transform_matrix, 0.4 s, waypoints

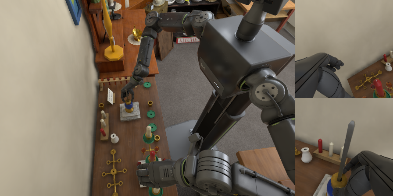R 480 -190 133, 10 48 -87, 98 -21 -1, 23, tips 12 14 104, 12 62 106, 6 38 53, -9 36 47, -18 35 43. L 476 281 420, 3 -27 -96, -98 17 -8, 81, tips 13 10 103, 18 -89 104, 3 -90 105, -11 -90 102, -24 -88 86. Base. Camera 534 386 951, -17 -55 -81, -95 30 0
right matrix: 0.188 0.977 0.100 0.480 0.849 -0.213 0.484 -0.190 0.494 -0.006 -0.870 0.133; gripper: 0.023; thumb: 0.012 0.014 0.104; index: 0.012 0.062 0.106; middle: 0.006 0.038 0.053; ring: -0.009 0.036 0.047; little: -0.018 0.035 0.043
left matrix: -0.185 -0.982 0.032 0.476 -0.947 0.169 -0.273 0.281 0.263 -0.081 -0.961 0.420; gripper: 0.081; thumb: 0.013 0.010 0.103; index: 0.018 -0.089 0.104; middle: 0.003 -0.090 0.105; ring: -0.011 -0.090 0.102; little: -0.024 -0.088 0.086
base: 0.000 0.000 0.000

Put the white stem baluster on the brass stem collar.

right matrix: 0.289 0.946 0.146 0.437 0.830 -0.323 0.455 -0.205 0.478 -0.010 -0.878 0.162; gripper: 0.033; thumb: 0.013 0.008 0.104; index: 0.013 0.071 0.106; middle: 0.006 0.036 0.059; ring: -0.009 0.035 0.053; little: -0.017 0.033 0.048
left matrix: -0.179 -0.983 0.029 0.476 -0.947 0.164 -0.277 0.281 0.268 -0.077 -0.960 0.420
